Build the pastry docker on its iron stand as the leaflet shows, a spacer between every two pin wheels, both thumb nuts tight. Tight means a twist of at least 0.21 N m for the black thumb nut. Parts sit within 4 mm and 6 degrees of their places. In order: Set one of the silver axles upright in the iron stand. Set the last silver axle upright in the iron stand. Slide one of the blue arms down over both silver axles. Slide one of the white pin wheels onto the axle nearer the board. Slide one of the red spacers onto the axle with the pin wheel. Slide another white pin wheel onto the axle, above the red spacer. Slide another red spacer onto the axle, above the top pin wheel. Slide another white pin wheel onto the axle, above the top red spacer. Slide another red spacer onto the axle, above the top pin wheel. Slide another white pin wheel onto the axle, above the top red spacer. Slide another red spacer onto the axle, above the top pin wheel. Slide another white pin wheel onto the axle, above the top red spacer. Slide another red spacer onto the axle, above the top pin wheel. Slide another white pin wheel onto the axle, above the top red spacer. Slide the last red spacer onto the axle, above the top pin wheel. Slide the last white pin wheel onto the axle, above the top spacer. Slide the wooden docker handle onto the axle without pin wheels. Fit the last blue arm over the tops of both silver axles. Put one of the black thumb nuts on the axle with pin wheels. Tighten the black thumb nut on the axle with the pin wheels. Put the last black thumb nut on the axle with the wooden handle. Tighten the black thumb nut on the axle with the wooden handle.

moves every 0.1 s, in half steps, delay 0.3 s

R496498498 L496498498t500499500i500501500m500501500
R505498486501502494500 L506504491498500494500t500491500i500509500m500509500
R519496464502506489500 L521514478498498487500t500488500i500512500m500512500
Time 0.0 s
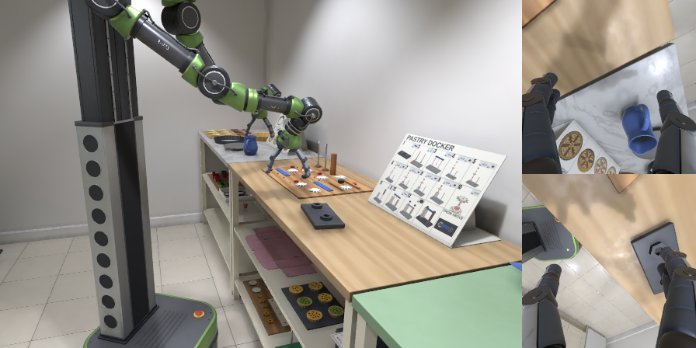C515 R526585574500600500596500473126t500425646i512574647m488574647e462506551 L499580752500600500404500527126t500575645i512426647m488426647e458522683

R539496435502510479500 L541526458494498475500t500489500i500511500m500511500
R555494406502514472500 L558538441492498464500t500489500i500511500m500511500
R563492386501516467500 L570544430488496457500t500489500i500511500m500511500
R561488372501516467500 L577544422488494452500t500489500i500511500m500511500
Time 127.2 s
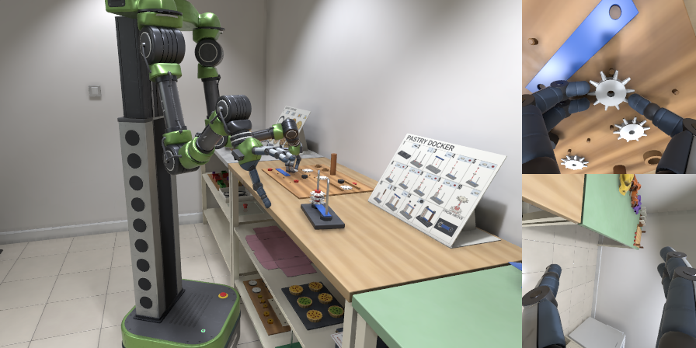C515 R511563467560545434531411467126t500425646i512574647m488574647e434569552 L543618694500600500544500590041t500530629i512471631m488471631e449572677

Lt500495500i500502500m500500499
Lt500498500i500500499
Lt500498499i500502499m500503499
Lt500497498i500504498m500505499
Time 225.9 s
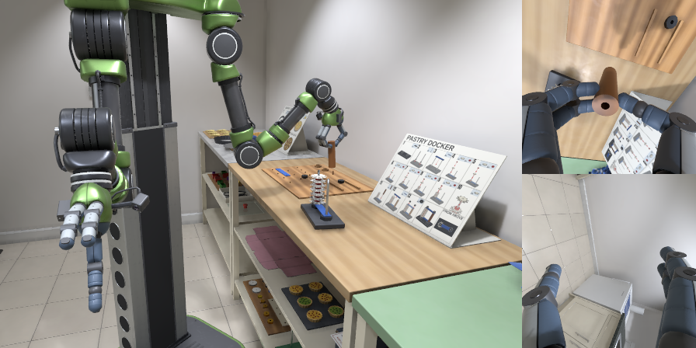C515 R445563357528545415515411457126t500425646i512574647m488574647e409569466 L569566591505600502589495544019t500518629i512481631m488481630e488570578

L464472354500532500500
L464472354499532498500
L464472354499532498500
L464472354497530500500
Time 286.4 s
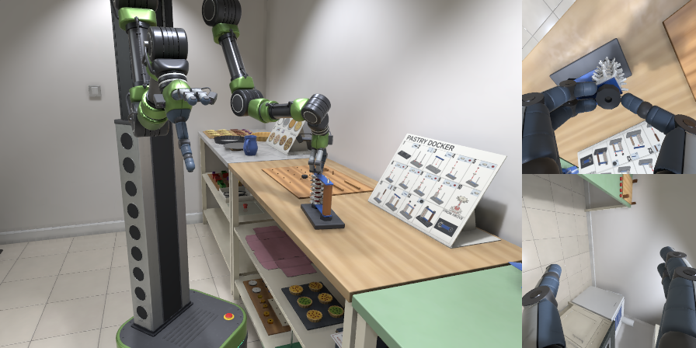C515 R470526418541545421521411460126t500425646i512574647m488574647e419532520 L552582559500600500540500591028t500523629i512478631m488478631e487526608

L498500501500592500500
L497500502500632500500t500495500i500505500m500505500
L496498505500646500500t500499500i500501499m500501500
L496498505499652498500t500497498i500503498m500502499
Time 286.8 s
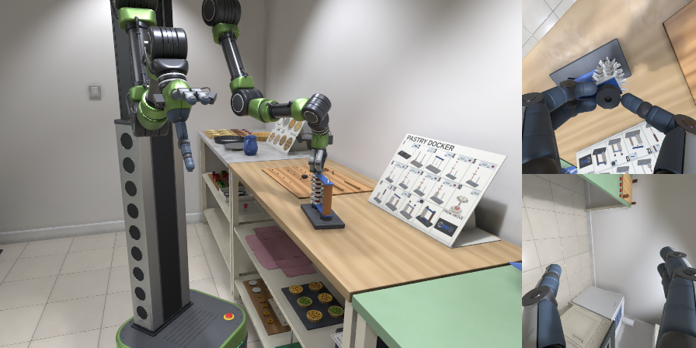C515 R470526418541545421521411460126t500425646i512574647m488574647e419532520 L552582559500600500549500587024t500521629i512480631m488480631e486527610

L499500506498652497500t500493496i500506497m500504498
L501500504498652497500t500491495i500508497m500506497
L502498503498646497500i500507497
L504496502496606495500i500507497m500506497
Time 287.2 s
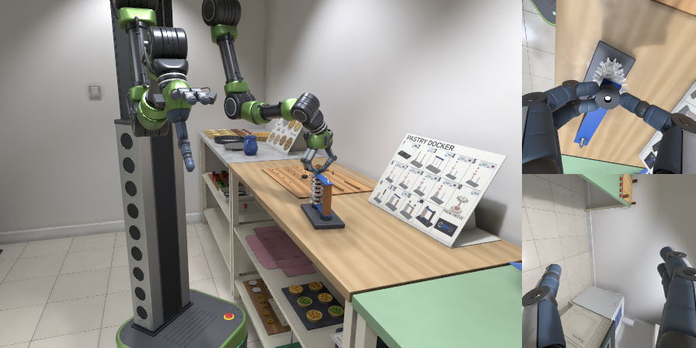C515 R470526418541545421521411460126t500425646i512574647m488574647e419532520 L552582559498600500596502528022t500520629i512480631m488482631e477532620

L503496500496562495500
hold
hold
hold
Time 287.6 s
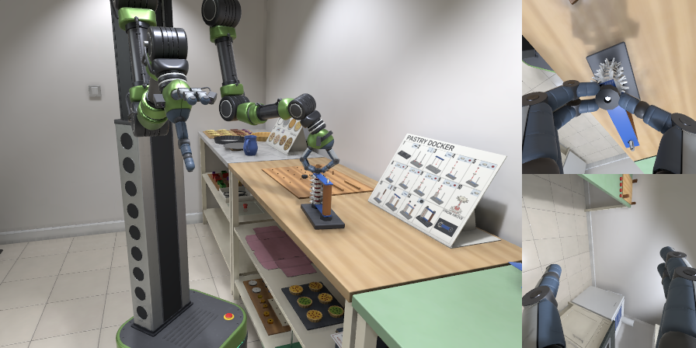C515 R470526418541545421521411460126t500425646i512574647m488574647e419532520 L552582559500600501589501455020t500519629i512481631m488482631e474533626

hold
hold
L500498503500496500500t500496498i500504498m500503498
L500498503500484500500t500500499i500501500m500501500
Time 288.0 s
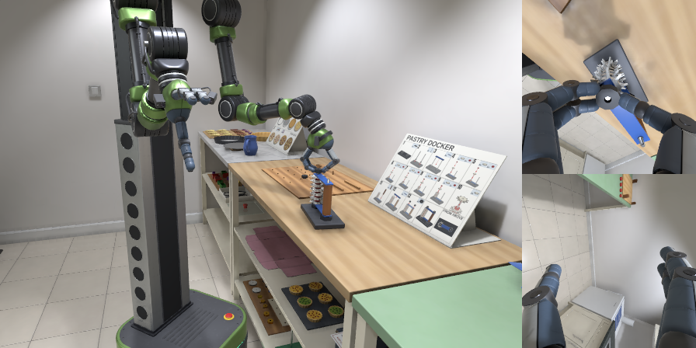C515 R470526418541545421521411460126t500425646i512574647m488574647e419532520 L552582559500600500588500452021t500519629i512481631m488482631e473533627

L498498504500446500500t500502500i500499500m500499500
L497498502500406500500t500503500i500497500m500497500
L498498501500374500500i500496500m500496500
L500500500500358500500i500497500
L503498500500352497500
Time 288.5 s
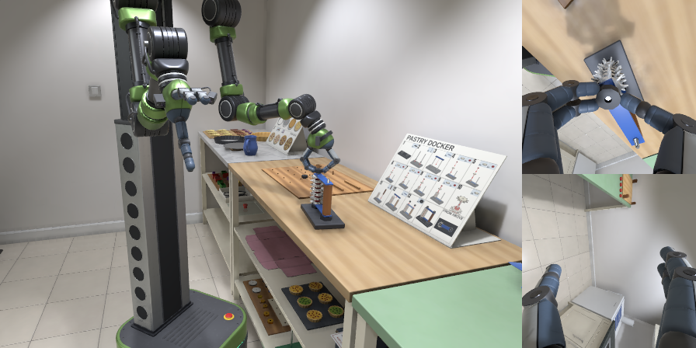C515 R470526418541545421521411460126t500425646i512574647m488574647e419532520 L552582560499600500596501472025t500522629i512480631m488481631e474533625

L501498502500350497500
L501498502502350499500
L500498503502358499500
L500496503503396500500
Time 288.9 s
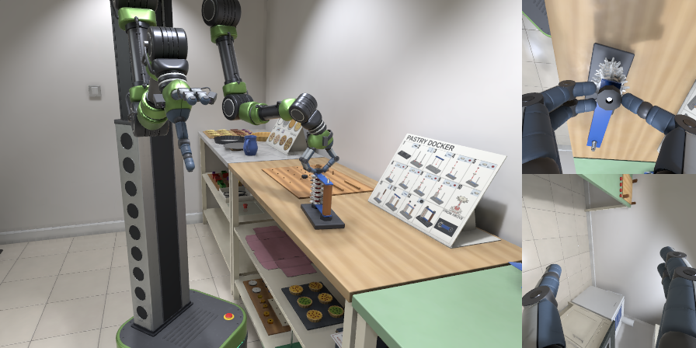C515 R470526418541545421521411460126t500425646i512574647m488574647e419532520 L552582559499600499588501547029t500523629i512477631m488478631e480531617

L498496504503440500500
hold
L498498504
hold
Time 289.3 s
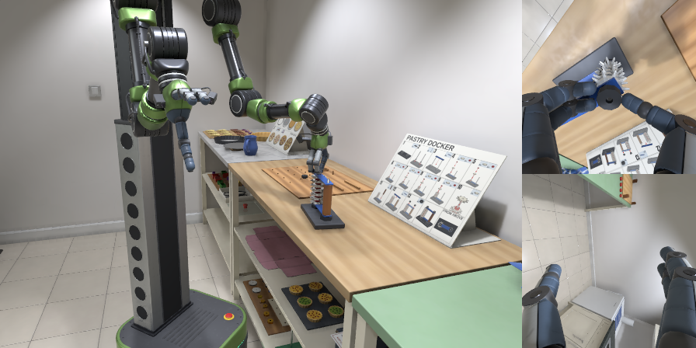C515 R470526418541545421521411460126t500425646i512574647m488574647e419532520 L552582559500600500541500591029t500523629i512477631m488478631e487526609

hold
L500500503500546500500t500495501i500506500m500505500
L500500503500592500500
L500500503500632500500t500495500i500506500m500505500
